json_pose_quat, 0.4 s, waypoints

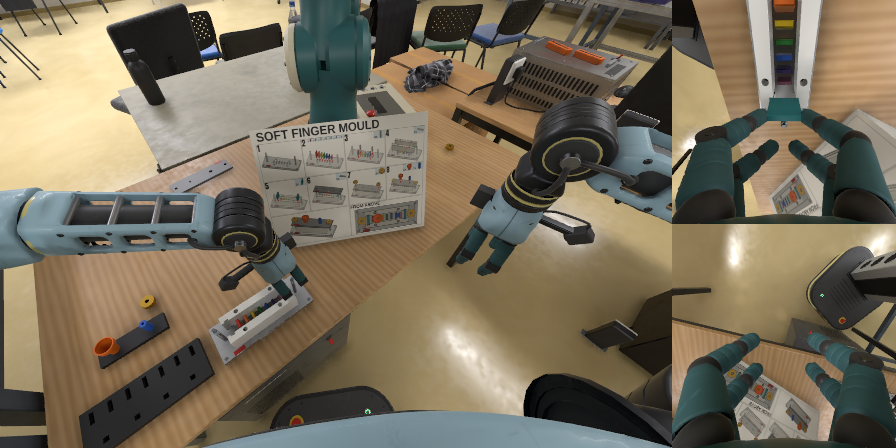R 328 -288 208, 0 0 -100, -72 69 0, 48, tips 19 -32 131, 19 32 131, -19 32 131, -19 -32 131. L 377 57 98, 8 -15 -99, 87 50 -1, 30, tips 19 23 131, 19 -23 131, -19 -13 128, -19 13 128. Base. Camera 127 -11 591, 60 -8 -79, -13 -99 0
{"right": {"position": [0.328, -0.288, 0.208], "rotation": [0.002, -0.392, 0.920, 0.000], "gripper": 0.048, "thumb": [0.019, -0.032, 0.131], "index": [0.019, 0.032, 0.131], "middle": [-0.019, 0.032, 0.131], "ring": [-0.019, -0.032, 0.131]}, "left": {"position": [0.377, 0.057, 0.098], "rotation": [0.072, 0.498, 0.863, -0.045], "gripper": 0.030, "thumb": [0.019, 0.023, 0.131], "index": [0.019, -0.023, 0.131], "middle": [-0.019, -0.013, 0.128], "ring": [-0.019, 0.013, 0.128]}, "base": [0.000, 0.000, 0.000]}

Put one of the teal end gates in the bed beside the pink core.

{"right": {"position": [0.328, -0.287, 0.208], "rotation": [-0.001, -0.392, 0.920, 0.002], "index": [0.019, 0.033, 0.131], "middle": [-0.019, 0.033, 0.131], "ring": [-0.019, -0.033, 0.131]}, "left": {"position": [0.377, 0.057, 0.090], "rotation": [0.077, 0.494, 0.865, -0.043], "gripper": 0.015, "thumb": [0.019, 0.015, 0.129], "index": [0.019, -0.011, 0.127], "middle": [-0.019, -0.012, 0.128]}, "base": [0.000, 0.000, 0.001]}
